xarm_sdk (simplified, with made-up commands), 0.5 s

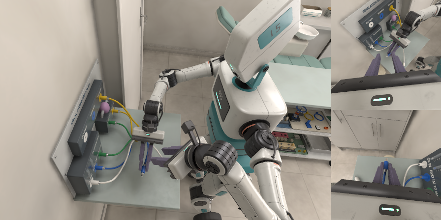R 464 207 138, 11 63 -77, 98 -20 -2, 16. L 416 288 373, 44 -46 -77, -72 -69 0, 40. Base. Camera 481 648 996, -11 -66 -74, -99 6 10
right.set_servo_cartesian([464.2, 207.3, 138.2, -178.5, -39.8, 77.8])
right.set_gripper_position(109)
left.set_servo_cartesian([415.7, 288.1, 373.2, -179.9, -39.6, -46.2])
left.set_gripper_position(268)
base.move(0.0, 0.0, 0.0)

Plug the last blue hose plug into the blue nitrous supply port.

right.set_servo_cartesian([502.8, 163.4, 210.6, -174.8, -41.8, 54.5])
right.set_gripper_position(0)
left.set_servo_cartesian([415.7, 287.9, 373.3, -179.9, -39.6, -46.2])
base.move(0.1, 0.0, 0.0)
